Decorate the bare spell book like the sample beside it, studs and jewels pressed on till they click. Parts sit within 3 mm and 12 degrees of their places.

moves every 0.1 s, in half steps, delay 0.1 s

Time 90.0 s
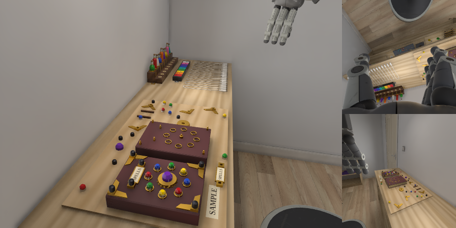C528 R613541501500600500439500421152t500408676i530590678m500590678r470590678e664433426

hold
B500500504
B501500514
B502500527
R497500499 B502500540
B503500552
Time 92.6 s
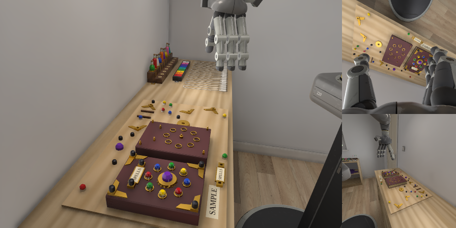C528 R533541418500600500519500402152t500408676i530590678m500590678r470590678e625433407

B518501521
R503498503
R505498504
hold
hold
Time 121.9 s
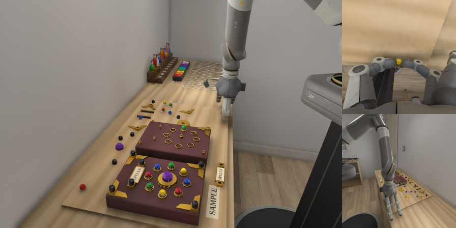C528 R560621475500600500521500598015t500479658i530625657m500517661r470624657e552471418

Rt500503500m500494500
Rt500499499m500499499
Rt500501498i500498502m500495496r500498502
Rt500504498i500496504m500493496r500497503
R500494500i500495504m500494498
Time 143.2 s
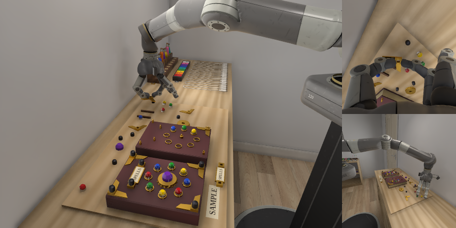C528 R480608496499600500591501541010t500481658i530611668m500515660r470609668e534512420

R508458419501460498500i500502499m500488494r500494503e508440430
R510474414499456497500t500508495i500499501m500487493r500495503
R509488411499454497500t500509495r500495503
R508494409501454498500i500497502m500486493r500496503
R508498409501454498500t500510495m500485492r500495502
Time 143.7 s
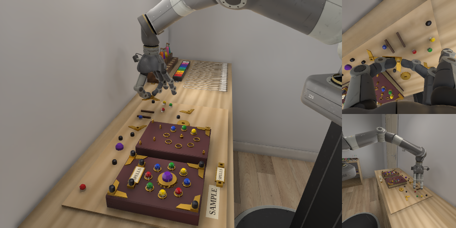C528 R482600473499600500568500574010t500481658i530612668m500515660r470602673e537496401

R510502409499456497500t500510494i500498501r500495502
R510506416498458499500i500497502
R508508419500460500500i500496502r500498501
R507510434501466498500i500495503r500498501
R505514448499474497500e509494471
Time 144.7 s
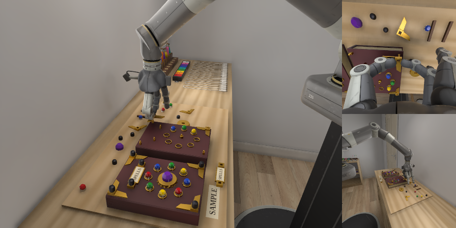C528 R485604443501600500522500598010t500481659i530601674m500514660r470595676e544485382

hold
hold
R500502500i500498501
hold
hold
hold
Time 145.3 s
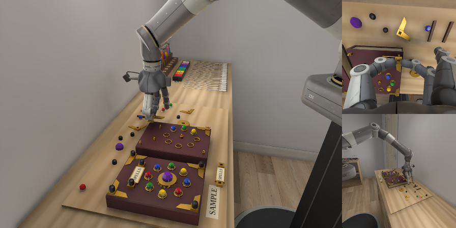C528 R485605443501600500522500598010t500481659i530598675m500514660r470595676e544485382

R499502502502500501500
R499508504
R499514502
R499516502499500502500
R500516500
R502516501
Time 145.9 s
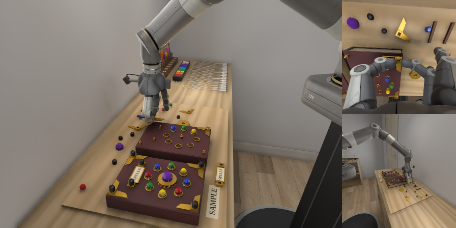C528 R485608444500600500522500598010t500481659i530597676m500514660r470595676e543487383

R500516500
R500512500
R500506500
hold
hold
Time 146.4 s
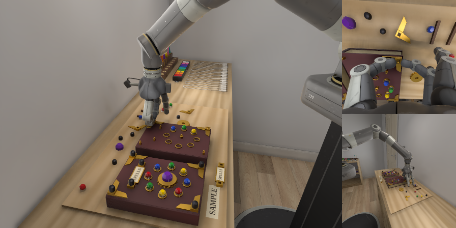C528 R485611444499600500522500598010t500481658i530597676m500515661r470595676e542488383

R500500500t500505497m500492496
R500498500t500500501m500499500
Rt500498500m500501500
R500496500t500497500m500503500
R499486502t500495500m500505500
R499474508t500497500i500512493m500506500r500513493
R500462528500504500500t500498499i500517490r500517491
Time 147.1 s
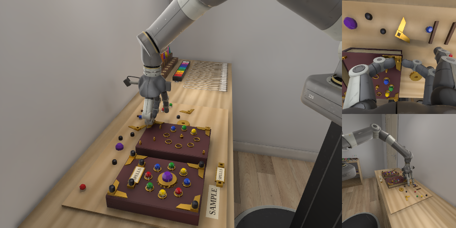C528 R485609444499600500522500598016t500478659i530597676m500518661r470595676e543487383

R498454555500508500500i500516490r500517490
R495464584500514500500t500500499i500515489r500515490
R494482607500516500500i500512490r500513490
R493500616500518500500i500510492r500511492
R495510616500518500500m500500499e475548578
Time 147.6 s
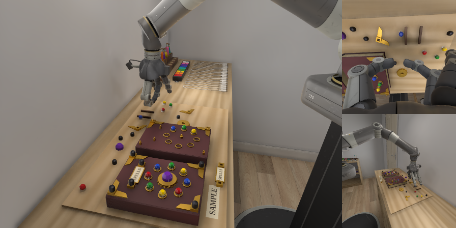C528 R484600465500600501533500595021t500477658i530620660m500521661r470620661e541487394

R494520614500518500500r500503497
R494526614500518500500r500501499
R494530607501516503500
R495534599501514503500
R496534580501512503500
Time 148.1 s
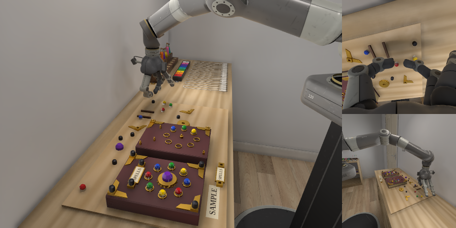C528 R482607496500600500548500588020t500477658i530625657m500521660r470625657e536502418

R497534561501510503500
R496526537502506501500
R497518518
R497510507
R499506502
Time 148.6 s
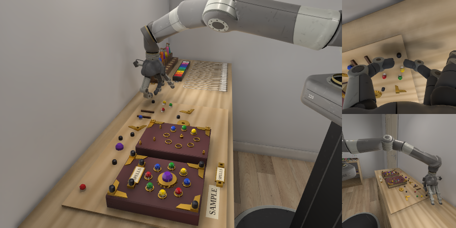C528 R481614508501600500553500585020t500477658i530625657m500521660r470625657e537513432

hold
hold
hold
hold
R501506498499502502500
R501514498
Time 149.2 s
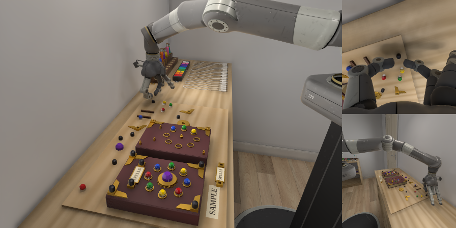C528 R481615508500600500553500585020t500477658i530625657m500521660r470625657e537514433

R503524499
R503528499
R500524500
R500516500
hold
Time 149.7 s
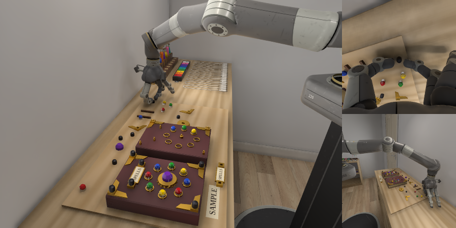C528 R481621508500600500554500584020t500477658i530625657m500521660r470625657e537517433

hold
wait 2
Rt500504500m500496500
R500500500t500505500m500495500
hold
Rt500504500m500495500
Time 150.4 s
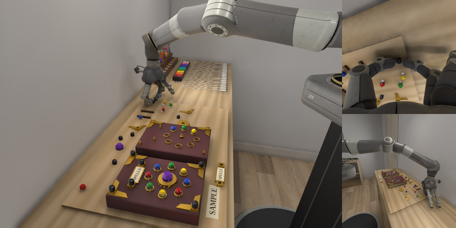C528 R482621508499600500554500584016t500479658i530625657m500518660r470625657e537517433

Rt500503500m500495500
Rt500503500m500495500
Rt500499500m500499500
Rt500506496i500497503m500489493r500496503
Rt500513491i500494505m500478485r500493506
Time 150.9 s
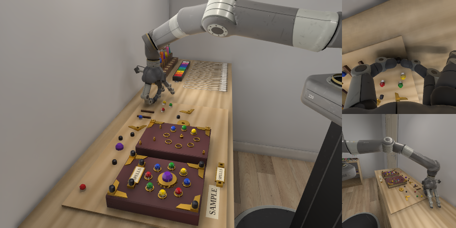C528 R482621508499600500554500584008t500483658i530625657m500514660r470625657e537517433

Rt500519487i500493506m500471478r500493506
R500498500i500492506r500492506
R501486498t500520487i500492506m500469478r500492506
R500472494498502499500i500492506r500492506
R501452475498504499500i500492505r500492505
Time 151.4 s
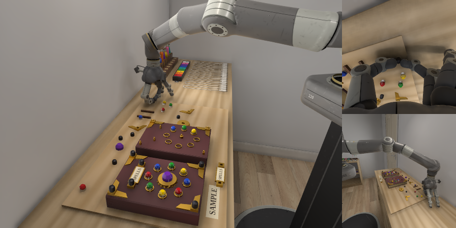C528 R482620508499600500554500584007t500483658i530615665m500513660r470615665e537516433

R501440453500508500500i500492505r500492505e492452443
R502436423501512498500t500521486i500492505r500492505
R505444401501514498500i500492505r500492505
R507456391501516498500i500493504r500492504
R506468386499518497500
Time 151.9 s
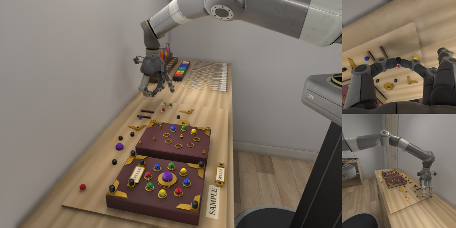C528 R482606492499600500561501579006t500483658i530603673m500513660r470603673e536502416

R506478382499518497500
R506486382499518497500i500498501r500496501
R507494384498516499500e517482403
R506500393500516500500e518490410
R506508410501514498500
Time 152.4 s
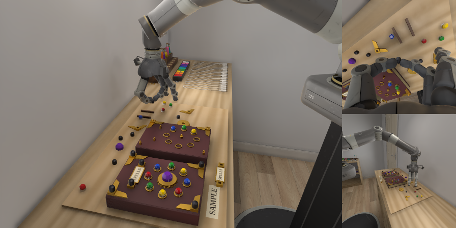C528 R484600460499600500574501568006t500483658i530598675m500513661r470595676e540492388

R504512431499510497500
R502514456498506499500
R501516477498504499500
R499510491
R499504497
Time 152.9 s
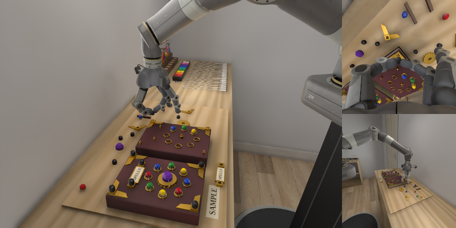C528 R485603444500600500580500561006t500483658i530598675m500513661r470594676e543492375

hold
hold
hold
R502506501
R504510500
R504514500
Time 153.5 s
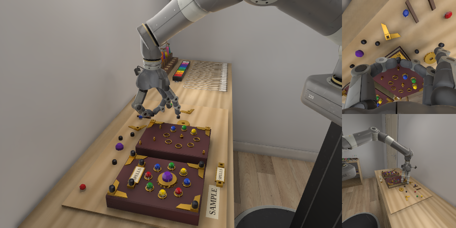C528 R485604443500600500580500561006t500483658i530598675m500513661r470594676e543492375

R501514498
R500516500
R500518500502500501500
R500520500
R501522498
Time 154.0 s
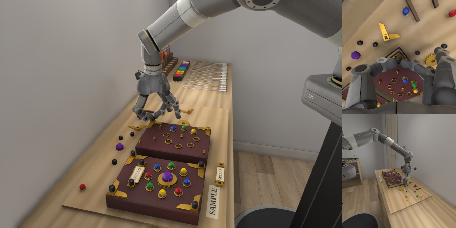C528 R486608443500600500580500561006t500483658i530598675m500513661r470594676e542494375

R501524498
R500526500
R500526500499500497500
R500522500
R502510501
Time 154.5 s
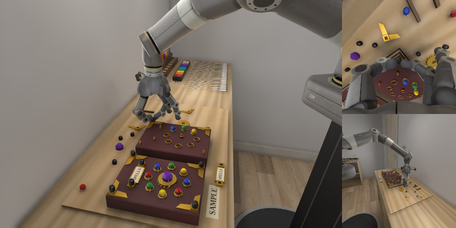C528 R486609443499600501579500561007t500483658i530598675m500514660r470594676e541495375

R502498501
R500496500
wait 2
Rt500511493m500482489
R500500500t500500499m500499500
Rt500498500m500501500
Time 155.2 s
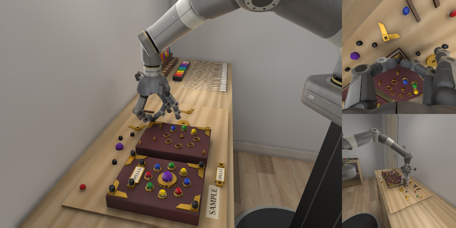C528 R486609443500600500579500561006t500483658i530598675m500513661r470594676e542495375

R500498500t500497500m500503500
R502490501t500496500m500505500
R503480503t500494500i500508496m500507500r500509496
R511464511500504500500t500496500i500515491r500519490
R523454524500510500500i500520487r500518490
R542464547500516500500i500516488m500501499r500516490
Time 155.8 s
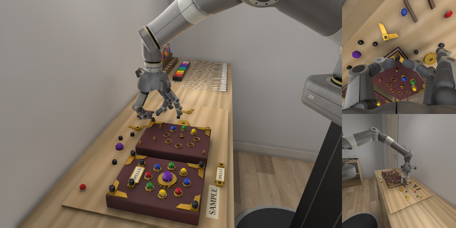C528 R487604444500600500580500560018t500478658i530605672m500520661r470602673e543492375

R554486564500522500500i500511492r500513491e498490523
R562512572498524499500i500507494r500511492e488506530
R561530569498524499500i500505495r500507494e483514536
R557540563500522500500e483520536
R549544556501520498500i500502498e482526534
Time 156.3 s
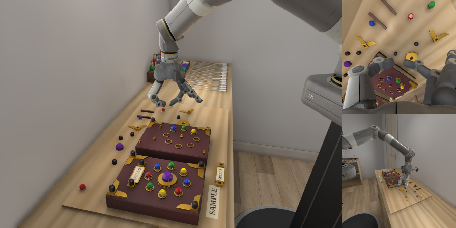C528 R501603460500600500590500543020t500477658i530622659m500520660r470623658e542490382

R537544543501516498500r500504496
R527538530502510501500
R515528517502506501500r500503497
R508518507r500503497
R501510503
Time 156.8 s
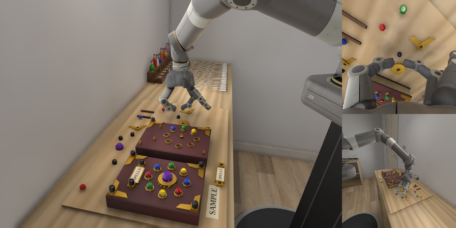C528 R510613471500600500595500531020t500477658i530625657m500521660r470621660e538496390

R502504501r500503497
hold
hold
Rr500503497
hold
R500502500r500503497
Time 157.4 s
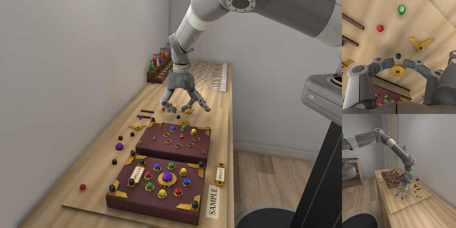C528 R511615472500600500595500531020t500477658i530625657m500521660r470618663e538497390

R498508499r500507494
R499514497
R499522497500502500500
R500528500
R499524502
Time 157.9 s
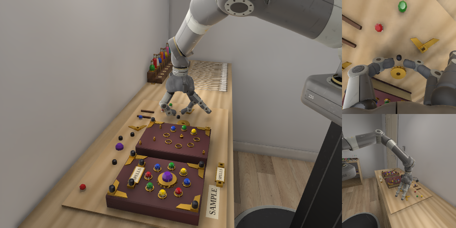C528 R510618471500600500595500530020t500477658i530625657m500521660r470624658e537499390

R500514500
R501506498
hold
hold
Rt500505500m500496500
Rm500495500
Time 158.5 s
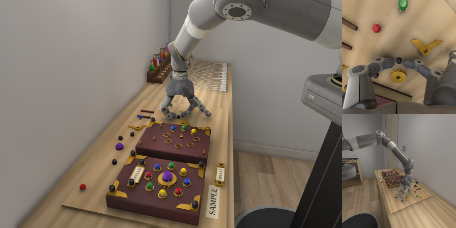C528 R510622471500600500595500530020t500477658i530625657m500520660r470625657e536501391

Rt500505500
Rt500504500m500495500
Rt500504500m500495500
Rm500495500
Rt500502497i500499501m500495497r500499500
